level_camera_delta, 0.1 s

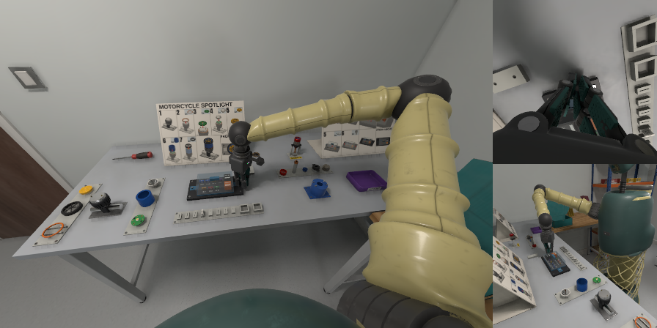R -18 501 495, 0 100 0, -47 0 -88, 8. Base. Head -20 39. Camera 533, 0 63 78, 100 0 0

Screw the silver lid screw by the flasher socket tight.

R494500494500549499492 B500500500
